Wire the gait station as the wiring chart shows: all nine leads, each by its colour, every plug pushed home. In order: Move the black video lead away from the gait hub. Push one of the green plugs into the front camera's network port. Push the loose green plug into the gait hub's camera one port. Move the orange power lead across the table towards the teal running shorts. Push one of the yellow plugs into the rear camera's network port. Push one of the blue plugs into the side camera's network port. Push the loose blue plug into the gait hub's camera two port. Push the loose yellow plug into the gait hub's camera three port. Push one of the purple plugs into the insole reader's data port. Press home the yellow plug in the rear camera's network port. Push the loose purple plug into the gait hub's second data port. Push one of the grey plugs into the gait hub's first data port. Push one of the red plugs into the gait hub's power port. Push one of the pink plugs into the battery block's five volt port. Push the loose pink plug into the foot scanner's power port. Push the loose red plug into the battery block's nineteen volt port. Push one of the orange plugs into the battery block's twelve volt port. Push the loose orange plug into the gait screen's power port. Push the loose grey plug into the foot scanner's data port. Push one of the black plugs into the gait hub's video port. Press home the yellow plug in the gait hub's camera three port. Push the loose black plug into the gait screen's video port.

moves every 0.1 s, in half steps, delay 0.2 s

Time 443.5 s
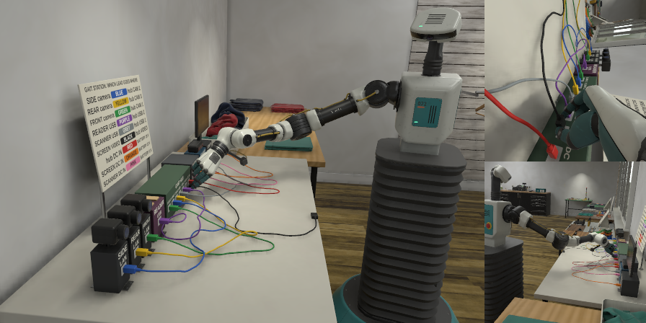C517 R462616572432573501499501400007t514531624i516562625m507545562r489543555l478542550e564573634

R503496502496504500500
R502498504488510500500
R500498504488510500500
R498496503493504501500
R499496502t503515495m500500501l500500501
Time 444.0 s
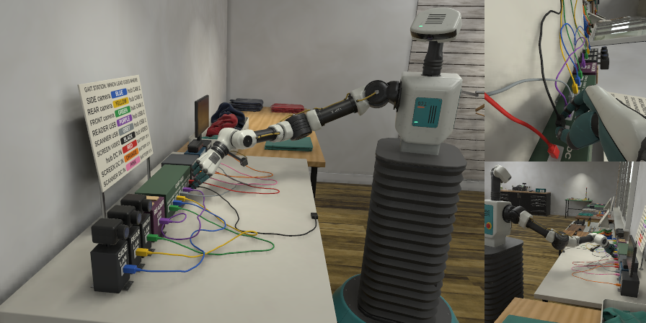C517 R462617572432573501494496400007t514531624i516562625m507545562r489543555l478542550e564573636

R502496501
Rt503517495i502484495
Rt502520494i502480493
Rt502523492i503477491
Rt503526490i504474489
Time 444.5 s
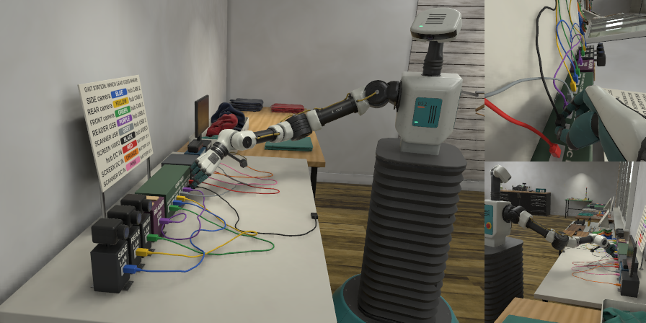C517 R461617572432573500494494400007t516531624i516562625m507545563r489543555l478542551e564574635

R499494502t503529488i505472487
R495494501t504531486i506469485
R492494502
R488496505
R488496505t501531486
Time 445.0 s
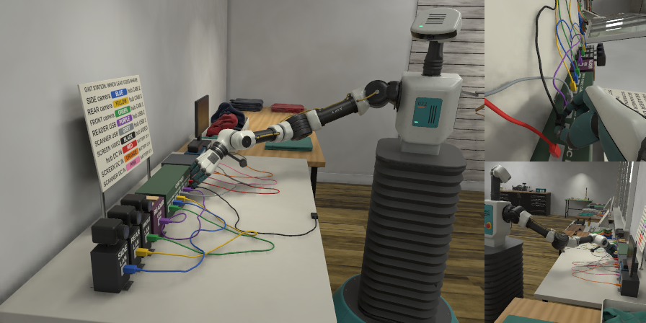C517 R461617572432574500494494400006t517532624i517561625m507545563r489543555l478542551e564574634

R490496506
hold
R493496505501502503500t497530487
hold
hold
